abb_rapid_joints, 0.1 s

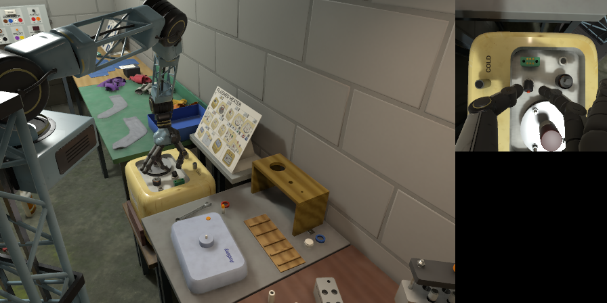R joints 20 80 26 83 -59 53 -90, 687 -130 55, -28 -22 -94, -64 77 1, 30, tips 0 -28 176, 30 125 157, 0 25 178, -30 125 157. Torso joints 822. Camera -456 -644 878, 83 19 -52, 23 -97 0
MoveAbsJ [19.8,79.8,25.9,82.7,-58.8,53.2,-90.4], vmax, fine, tool0;
g_MoveTo 29.7;
Set_thumb [0.0,-27.8,176.0];
Set_index [30.3,125.1,156.6];
Set_middle [0.0,25.1,177.9];
Set_ring [-30.3,124.7,156.9];
Set_torso [821.9];

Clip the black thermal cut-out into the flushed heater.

MoveAbsJ [19.1,81.3,25.6,80.5,-58.7,54.6,-91.9], vmax, fine, tool0;
g_MoveTo 29.6;
Set_thumb [0.0,-27.4,175.6];
Set_index [30.3,124.7,156.6];
Set_middle [0.0,25.5,178.6];
Set_ring [-30.3,125.2,156.5];
